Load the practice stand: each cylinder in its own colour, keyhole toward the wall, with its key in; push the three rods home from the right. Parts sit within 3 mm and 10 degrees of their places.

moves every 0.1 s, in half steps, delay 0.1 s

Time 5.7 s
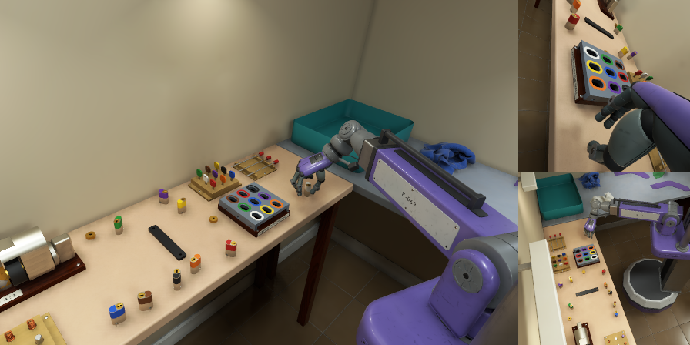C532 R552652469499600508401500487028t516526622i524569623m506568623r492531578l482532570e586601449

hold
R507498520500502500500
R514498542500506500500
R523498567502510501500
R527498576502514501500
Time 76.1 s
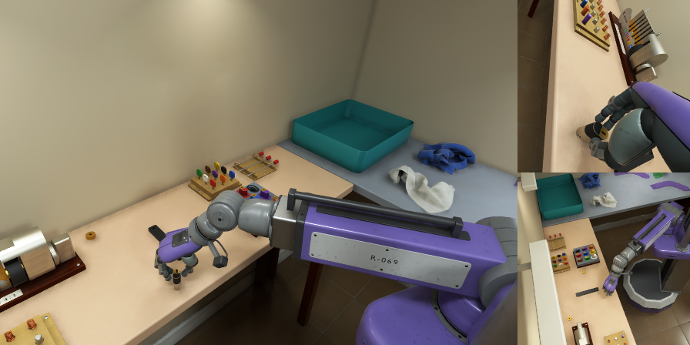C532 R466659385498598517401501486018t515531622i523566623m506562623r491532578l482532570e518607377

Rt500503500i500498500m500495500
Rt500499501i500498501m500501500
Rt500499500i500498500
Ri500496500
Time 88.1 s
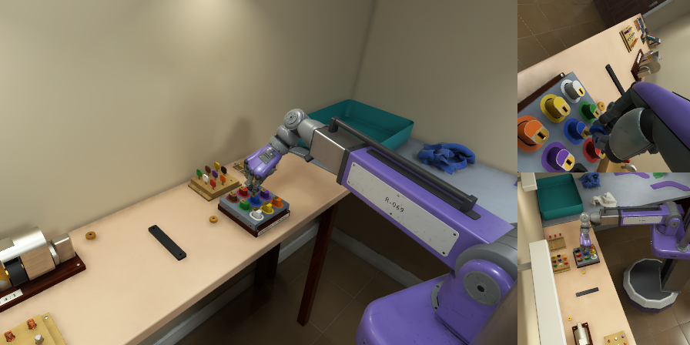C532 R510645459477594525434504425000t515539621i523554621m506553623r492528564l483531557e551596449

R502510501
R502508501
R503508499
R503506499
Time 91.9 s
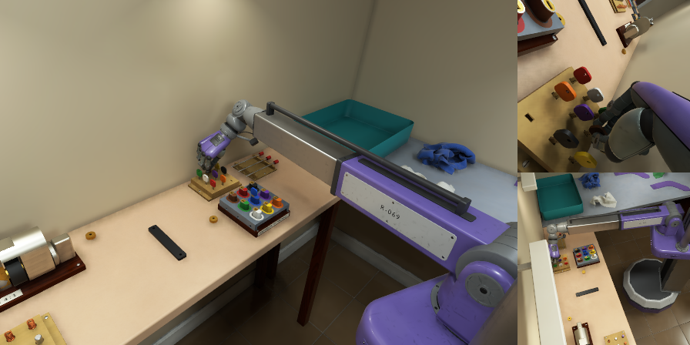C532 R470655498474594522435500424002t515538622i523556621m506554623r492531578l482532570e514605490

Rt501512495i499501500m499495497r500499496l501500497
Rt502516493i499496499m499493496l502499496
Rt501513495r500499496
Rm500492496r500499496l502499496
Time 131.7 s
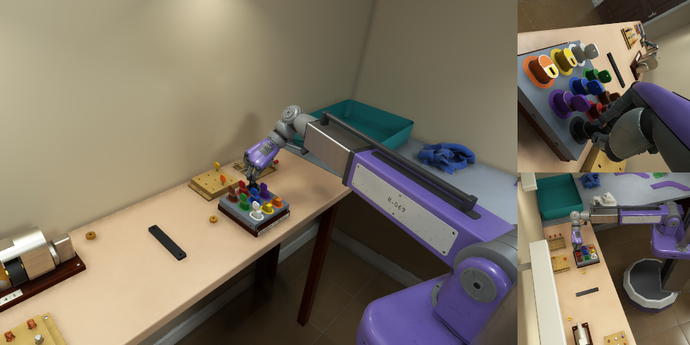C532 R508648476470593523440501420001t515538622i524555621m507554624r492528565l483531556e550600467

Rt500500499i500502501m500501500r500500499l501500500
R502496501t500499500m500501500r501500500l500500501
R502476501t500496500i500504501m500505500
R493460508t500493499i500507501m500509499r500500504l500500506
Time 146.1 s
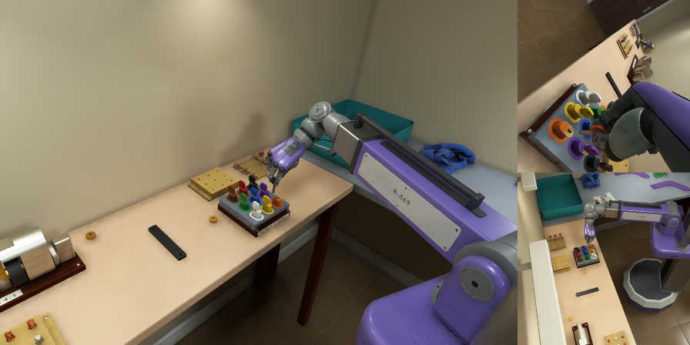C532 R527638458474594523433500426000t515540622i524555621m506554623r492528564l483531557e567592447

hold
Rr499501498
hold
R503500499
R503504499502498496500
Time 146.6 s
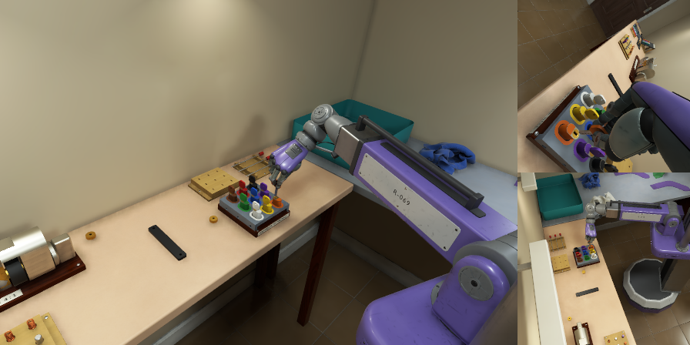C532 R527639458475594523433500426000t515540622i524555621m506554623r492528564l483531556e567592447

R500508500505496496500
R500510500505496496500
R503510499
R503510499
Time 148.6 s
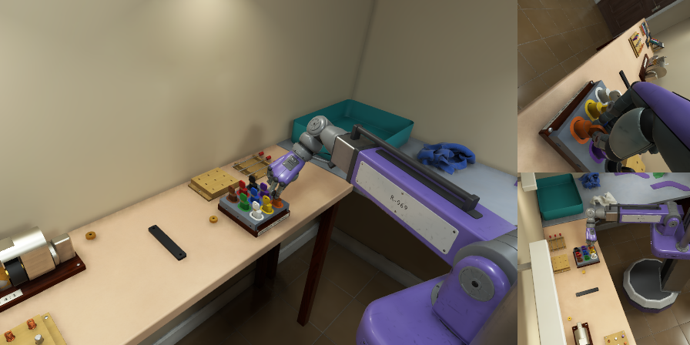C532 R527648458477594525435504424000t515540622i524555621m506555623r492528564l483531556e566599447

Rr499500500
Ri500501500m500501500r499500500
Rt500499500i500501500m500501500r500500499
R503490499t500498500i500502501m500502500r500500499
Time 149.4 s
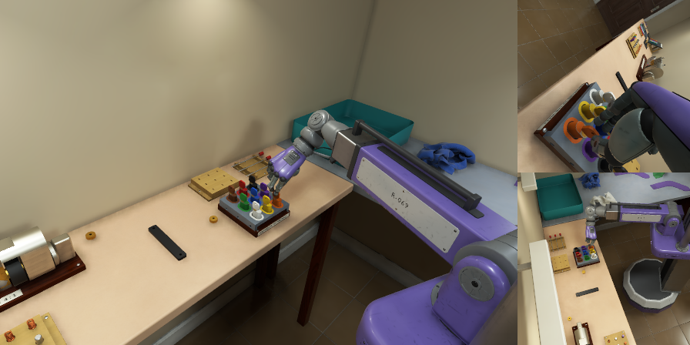C532 R527641458477594525435504424015t515533622i524562623m506562623r492529569l482531561e566593447

R503480499l500500505
Rr499502506l500501503
Rl500501505
Rr500501502
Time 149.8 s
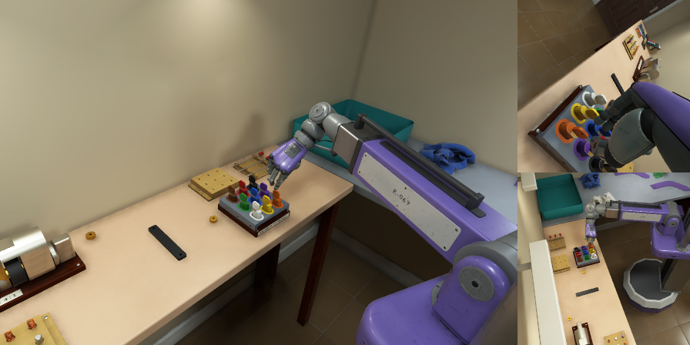C532 R527638458477594525435504424015t515532622i524563623m506563623r491531577l482532567e566591447

hold
Rl500500501
Rt500495501i500507501m500498499
Rt500483503i498520501m499490493
Rt500469502i495532498m499479479
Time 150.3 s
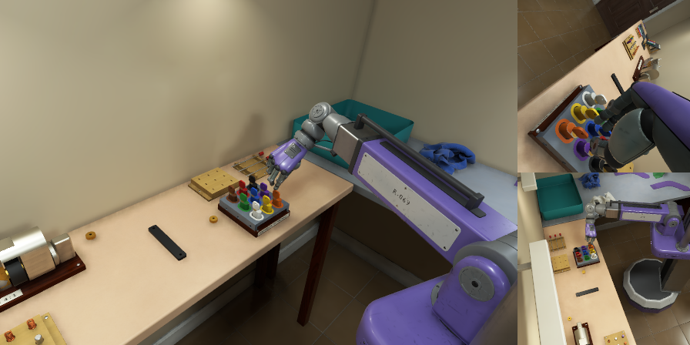C532 R527638458477594525435504424023t515527623i523570624m506560621r492531578l482532570e566591447

Rt501466500i493533495m500480471l500500501
Ri495523495m501485476
Rt500484497i496511496m501493486
Rm501496493
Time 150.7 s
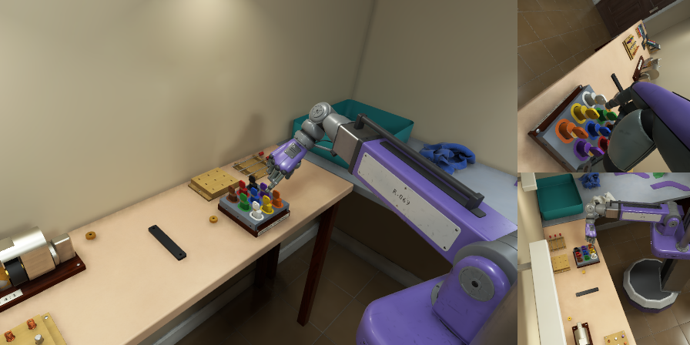C532 R527638458477594525435504424061t515494623i517602619m506538593r492531578l482532570e566591447

Rm500498494
R502498501500502500500t500501500i500499501
R502498513498508499500t500505500i500496502
R503496529496518498500t500509500i500493502
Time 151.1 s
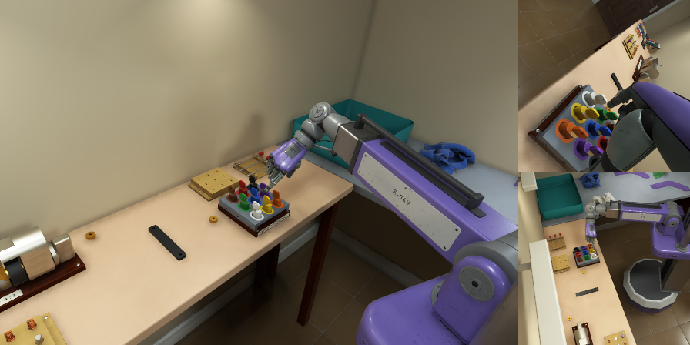C532 R527638459477594525433504426062t515492622i516602619m506536587r492531578l482532570e566591447

R503500545494528494500t500510500i499491503
R503506557492536493500t500511500i499491502
R505512566491542495500t500511500
R506514574491546495500t500511500i500493501
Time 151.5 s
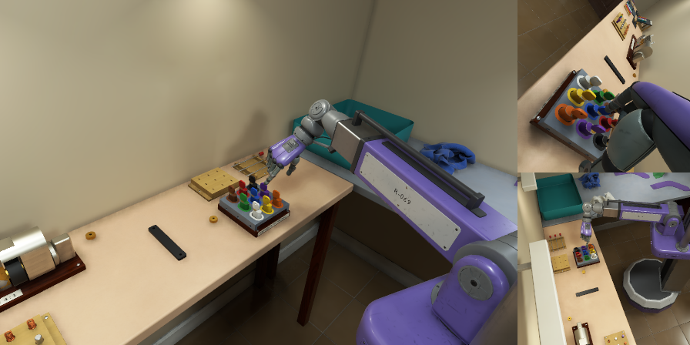C532 R528640472488596523416503446042t515506622i515591622m506536587r492531578l482532570e566591454

R506516576489550494500t500509500i500491501
R505518578489552496500t500507500
R504518580490552497500t500505500i500492501
R506518581489550499500t500504500i500491501
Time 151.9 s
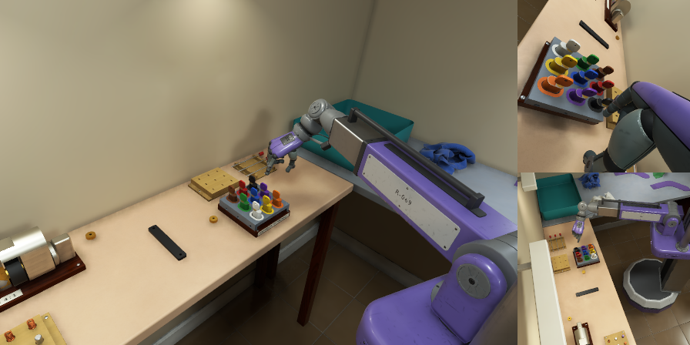C532 R529643486497598518403502474030t515514622i515583623m506536587r492531578l482532570e566594464

R506518581489552499500t500504500i500489500
R506520581488552500500t500505500i500491500
R509520580490552501500t500506500
R509520580489552503500t500507500i500495500
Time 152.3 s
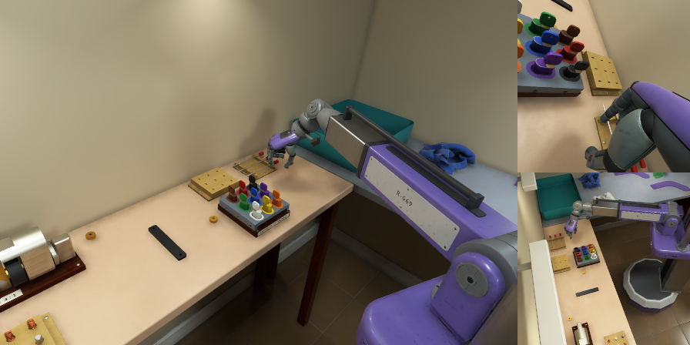C532 R530648502503600509400502509019t515520622i515572623m506536587r492531578l482532570e566597475

R509518580489552503500t500506500
R507518579490550506500t500499499i500495499
R507520579490550506500t501504499i501491499m500499498r500499498l501500499
R509520575492548507500t500502500i499500500m500500501r499500500l500500501
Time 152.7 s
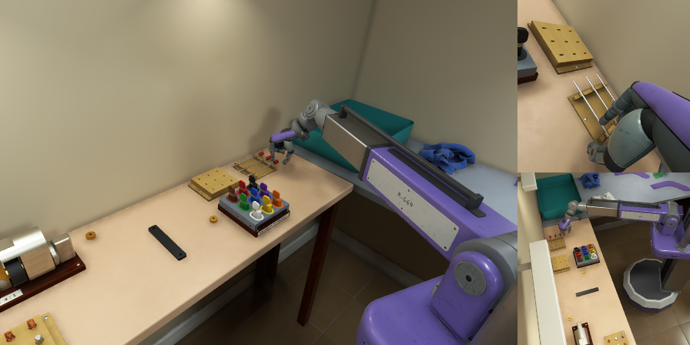C532 R532653520501600499412501547010t515524622i516564622m506536586r492531578l482532570e567601485

R508520568493544505500t500504500i500499500m501500500r500500499l501500500
R507518558494538506500t501509498i501494499m500499498r500499497l501500498
R506518544497530505500t500501500i500502500m500501500r501500500l500501501
R505516532498522504500r500500501
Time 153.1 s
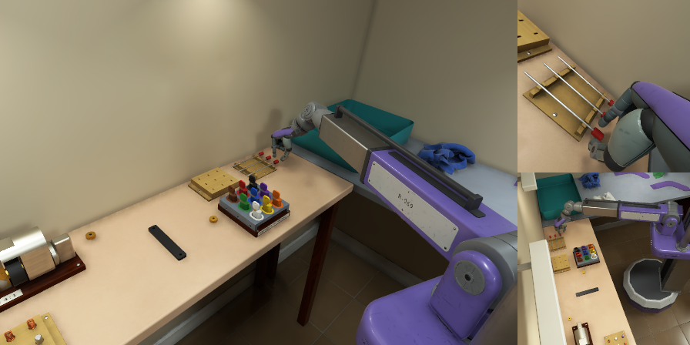C532 R533656530496600495425500566003t516531621i516562622m506535585r492531577l482532569e566605493

R503510515499512502500m500501502
R502502505r499500500
hold
hold
R498502495l501500500
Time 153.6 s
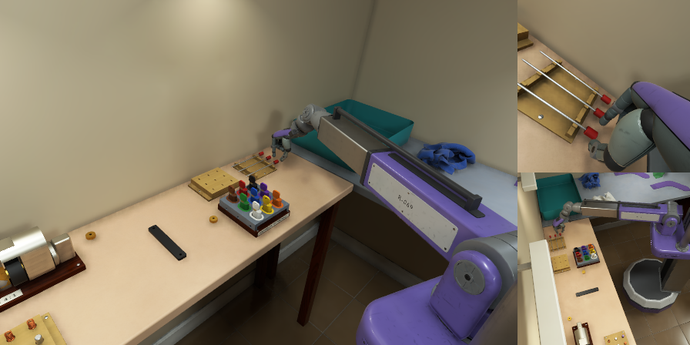C532 R533658532495600495428500570010t515527622i515567623m506537587r491531578l481533571e566607494

R497506494502502501500
R497514494
R499518497
R501518498
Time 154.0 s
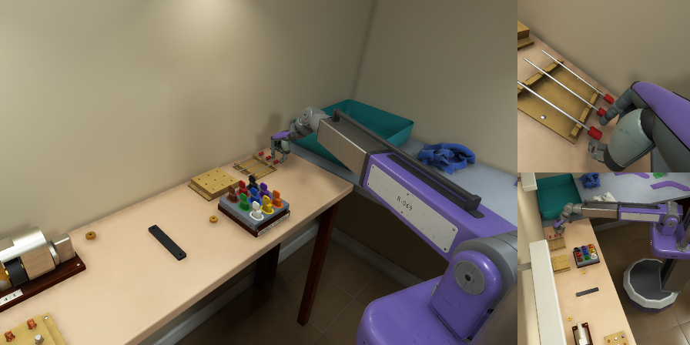C532 R532661532495600496429499570010t515527622i515567623m506537587r491531578l482532570e565609493

R501514498
R501508498
hold
R503498499
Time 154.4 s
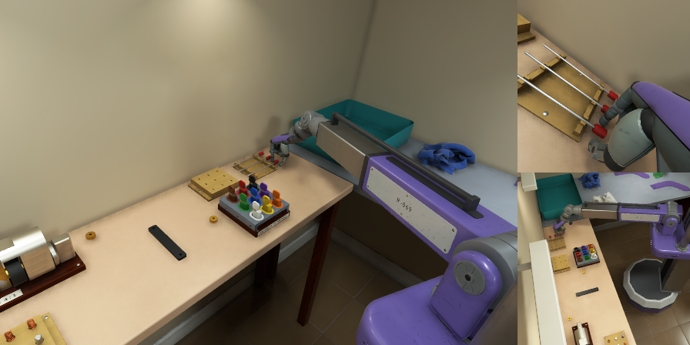C532 R532663532495600496429500570010t515527622i515567623m506537587r491531578l482532570e565611493

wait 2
Rt500503500
Rt500505500i500498500
hold
Rt500504500i500498500
Rt500504500i501497499
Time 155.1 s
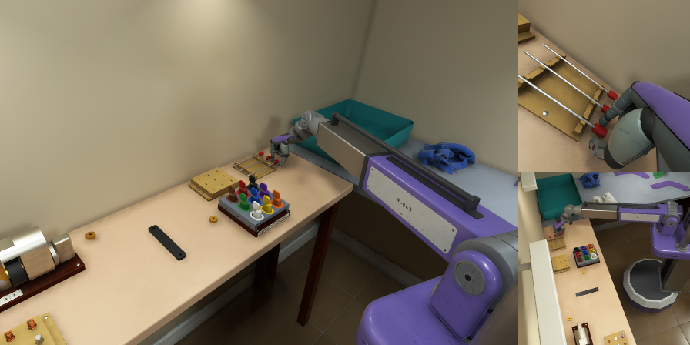C532 R532663532495600496429500570005t515532622i515566623m506536587r491531578l482532570e565611493

Rt500504500i501496499
Ri500498500
Rt499503500i499502500
Rt499503500
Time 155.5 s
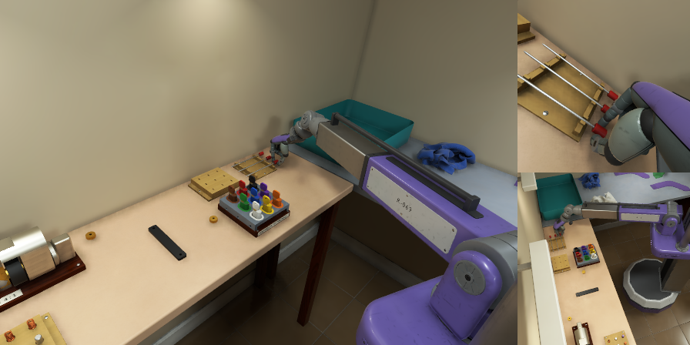C532 R532663532495600496429500570000t515535622i516563622m506536587r491531578l482532570e565611493

Rt500504500i500499500
Rt500499500i501496499
hold
Rt500500499i500501500
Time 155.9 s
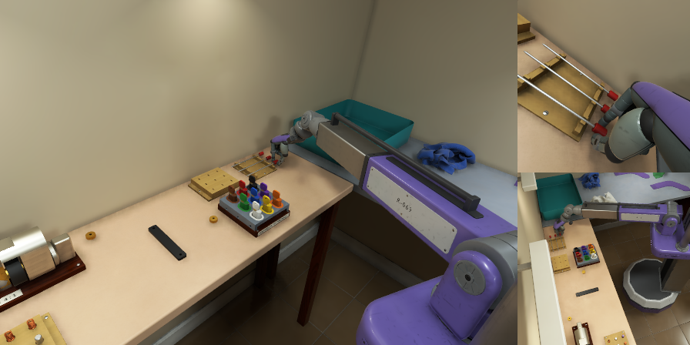C532 R532663532495600496429500570000t515536622i516563622m506536587r491531578l482532570e565611493

Rt501508498i500498500m500499499r500500499l501500499
Rt501512496i501492499m500498496r501499496l501499496
Rt502514495i502487497l502499496
Rm500498496r500499496l502499496
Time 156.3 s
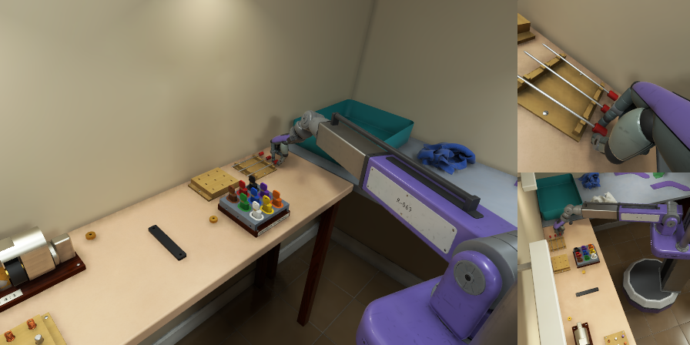C532 R532663532495600496429500570000t515538622i516562622m506535585r492531576l482532568e565611493

Rt502514495i502487497m500498496r500499496l502500496
Rm500498496r500499496l501499496
Rm500498496r500499496l501499496
Rt501515494m500499496r500499496l501499496
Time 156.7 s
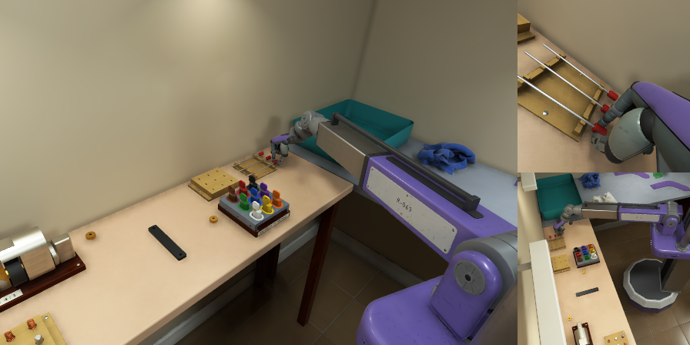C532 R532663532495600496429500570000t515537622i516561622m506533581r492529572l484531562e565611493

R501494498m501499496r500499496
R502476496m501499496r500499496l500500497
R507460490501500503500m501499496r500499496
R530462462503500506500m500499496r500500496
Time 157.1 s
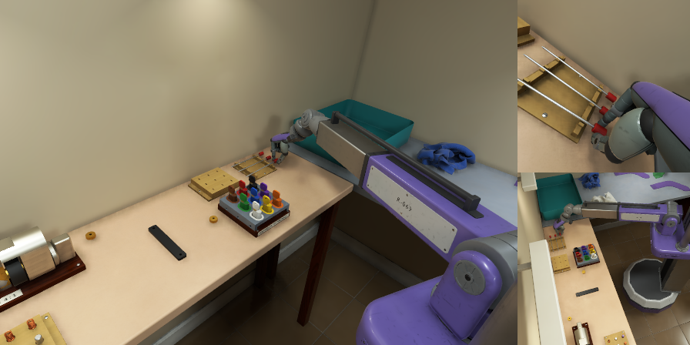C532 R532659531495600496429499570000t515538622i516561622m507532576r492528568l483530558e566608492

R552482430507498513500m500499496l500501499
R563502414511498517500
R561518417511500517500t502515494m500500497r500500497
R551522432507500513500
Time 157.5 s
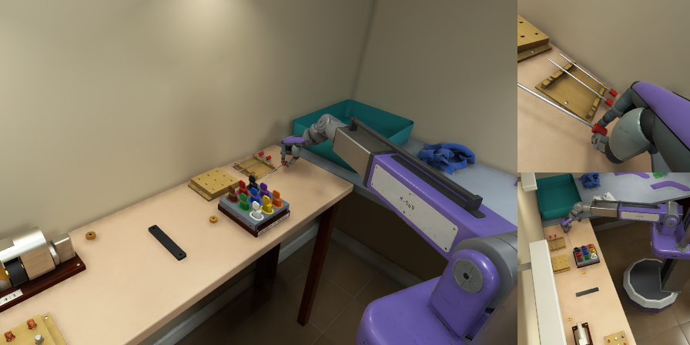C532 R542659516485599503429487569000t515538622i516561622m507531572r492528565l483531557e579611474

R536516451504500509500
R518508476t503515494i501489497m500501498r500501498
hold
hold
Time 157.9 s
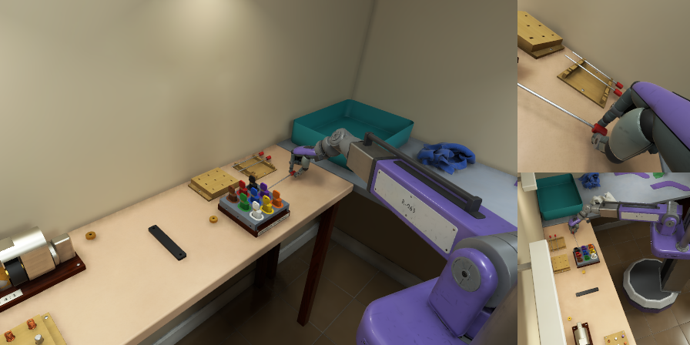C532 R547661510481598505430483569000t515538622i516561622m507532570r492529564l483531557e585614467

hold
hold
hold
R502500496502504501500
R502500496502508501500
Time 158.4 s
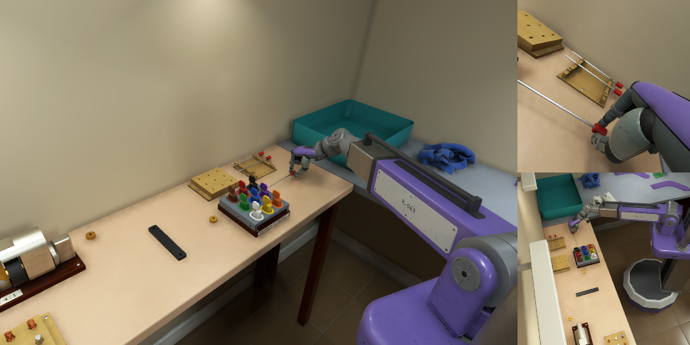C532 R547661510481598505430483570000t515538622i516561622m507532570r492529564l483531557e585614467

R498500495
R495500493
R494500490
R492498489
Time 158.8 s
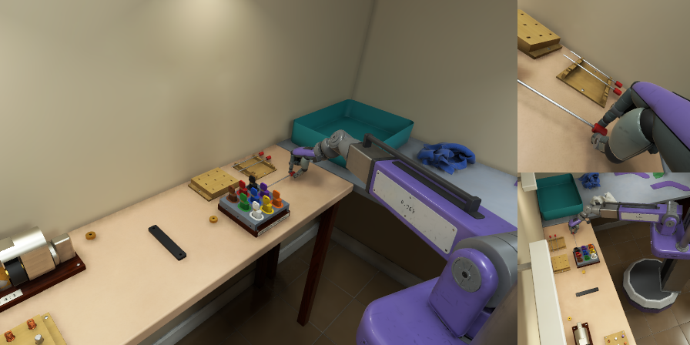C532 R546661509481598506432482571000t515538622i516561622m507532570r492529564l483531557e584614465

R492498489
R492498489
R494498490
R493498492
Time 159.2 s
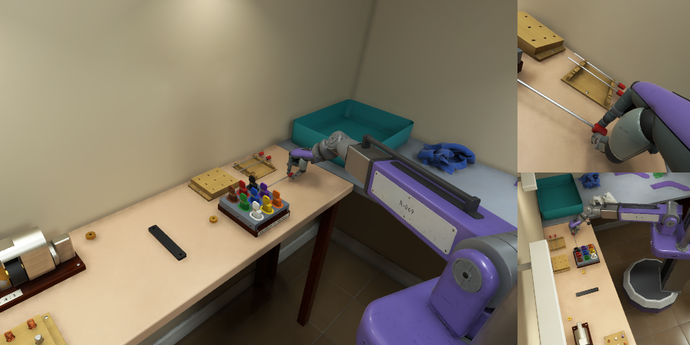C532 R544661507481598506432482571000t515538622i516561622m507532570r492529564l483531557e582614463

R495498493
hold
hold
hold
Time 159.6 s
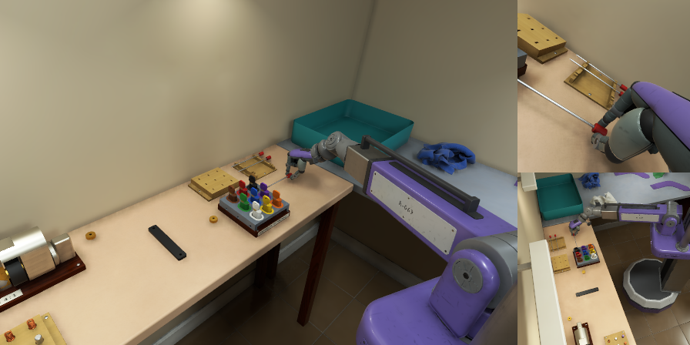C532 R543661506481598506432482571000t515538622i516561622m507532570r492529564l483531557e582614462

R492498489
R480498478
R467498464
R460498456
R454498450
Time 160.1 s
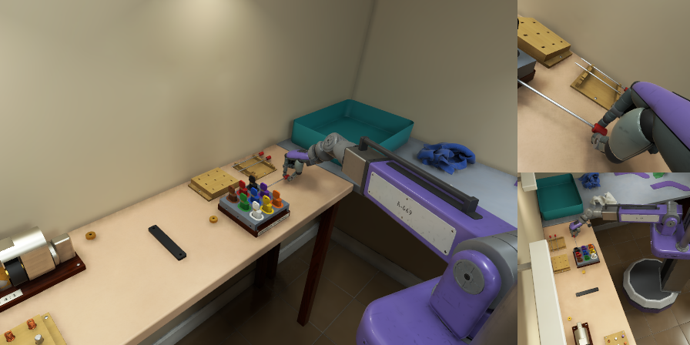C532 R538661501481598506432482571000t515538622i516561622m507532570r492529564l483531557e577614457

R450498445
R452498446
R455498448
R457498454499500502500
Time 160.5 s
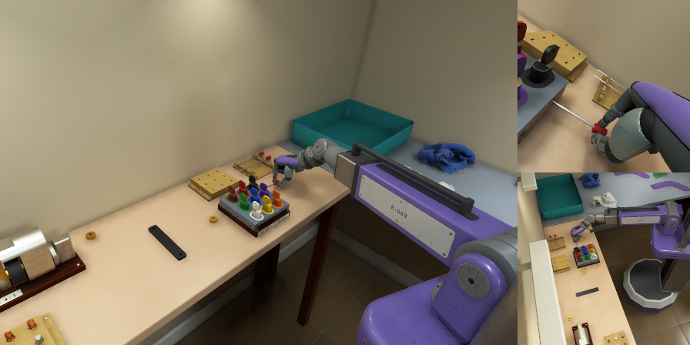C532 R528661491481598506432483571000t515538622i516561622m507532570r492529564l483531557e569614447

R463498459
R470498468
R476498473
R482498479
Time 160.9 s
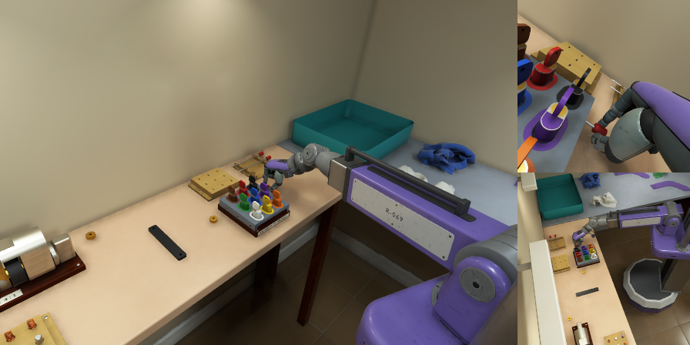C532 R521661483481598506432482571000t515538622i516561622m507532570r492529564l483531557e564614441

R490498485
hold
hold
hold
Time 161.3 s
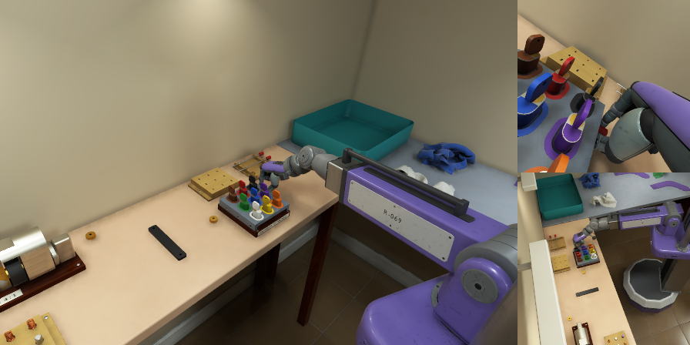C532 R519661481480598506432482571000t514538622i516561622m507532570r492529564l483531557e563614440

Rt502508498i501494499r500500499
Rt500501500i500501500r500500501
Rt500499500r499500500
R503498499r500500499
Rt500499499i500501500r500500499
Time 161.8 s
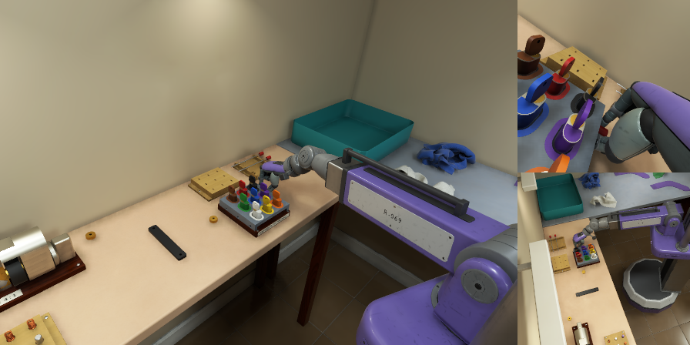C532 R519661481480598505432482571000t514536622i516563622m507533570r492529565l483531557e563614440

R502498501
Rt500495500i499505501m500500501r500500501
Rt501491500i499507500m500502505r499500503l499501504
Rt501492500i499505500m500502508r499501509l499500506
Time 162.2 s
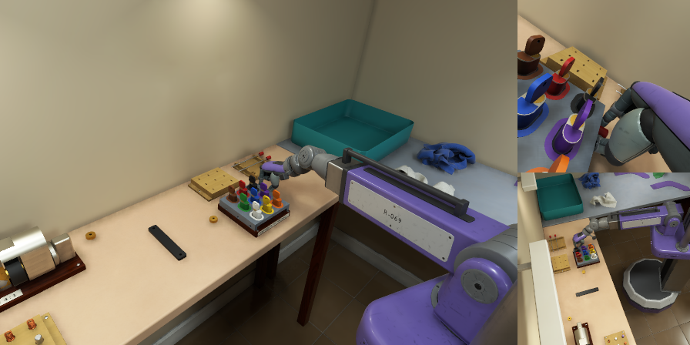C532 R519661481480598505432482571001t514533622i515565623m507533570r493529565l483531557e563614440

Ri500501500m499502512l500500510
Rm499501507l500500506
Rr500502505l500501506
Rm500501503r500501503l500501502
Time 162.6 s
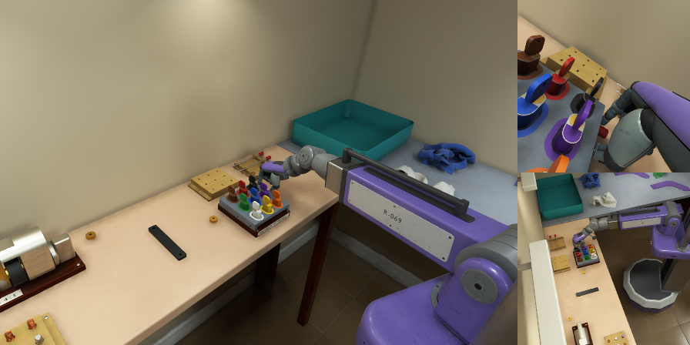C532 R519661481480598505432482571009t515527622i515568623m506535581r492531575l482532567e563614440

Rm500501503r500501503l500501502
Rm500501503l500501503
Rm500501503
R503486499
R504464502
R505456528499500497500m500500501
